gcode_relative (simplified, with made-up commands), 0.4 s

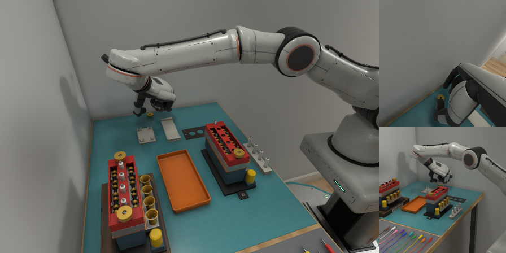R 752 -254 30, 22 -27 -94, -78 -63 0, 21, tips 24 37 155, 24 97 156, 9 62 106, -14 57 94, -30 55 85. Base. Camera 713 451 462, -13 -80 -59, -99 15 1

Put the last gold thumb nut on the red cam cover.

G91 G1 X-0.1 Y0.8 Z-4.8
